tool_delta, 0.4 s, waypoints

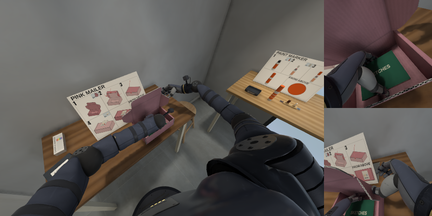R 8 492 562, -76 55 -36, -43 0 90, 41, tips 13 21 124, 21 77 125, 4 77 125, -12 77 122, -27 79 109. L -52 630 423, 11 99 9, 64 0 -77, 96, tips 15 13 122, 21 -103 125, 4 -103 125, -13 -103 122, -28 -97 106. Base. Camera 648, 0 74 68, 100 0 0

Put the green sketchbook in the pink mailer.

R525494511506518498508t503491501i500501500r500500500 L498499510501500498489t500476503i500517503m500510501r500503501 B500500500
